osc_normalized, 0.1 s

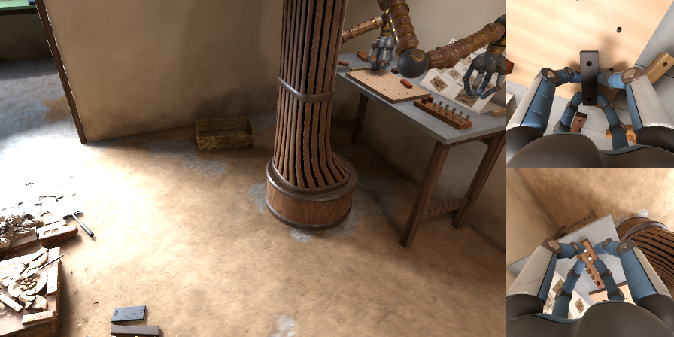R 385 -617 206, 0 0 -100, -32 95 0, 32, tips 0 -26 179, 26 0 179, 0 26 179, -26 0 179. L 501 143 71, -3 -9 -100, -89 45 -1, 43, tips 0 32 178, 33 0 179, 1 -30 179, -32 1 179. Base. Camera -1059 -1568 808, 31 75 -58, 93 -37 1

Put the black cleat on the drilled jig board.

[0.000, 0.000, 0.000, 0.000, 0.000, 0.000, 0.67, 0.000, 0.000, 0.000, 0.000, 0.000, 0.000, 0.000, 0.000, 0.000, 0.000, 0.000, 0.000, -0.054, 0.026, 0.001, -0.006, 0.002, -0.011, 0.72, 0.000, 0.000, 0.000, 0.000, 0.000, 0.000, 0.000, 0.000, 0.000, 0.000, 0.000, 0.000, 0.000, 0.000, 0.000]
